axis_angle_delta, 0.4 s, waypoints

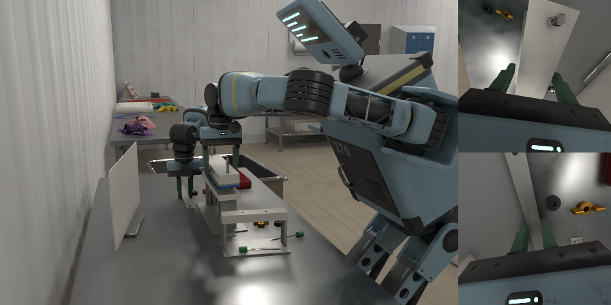R 601 -207 14, 0 -1 -100, -100 -2 0, 24. L 522 11 154, 1 0 -100, 100 1 1, 72. Base. Camera 756 1099 449, -22 -95 -22, -97 23 -1

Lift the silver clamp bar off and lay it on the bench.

right position: 0.0 0.0 -0.1; gripper: 7.2
left position: 0.0 0.0 0.0; gripper: 3.1
base: 0.0 0.0 0.0
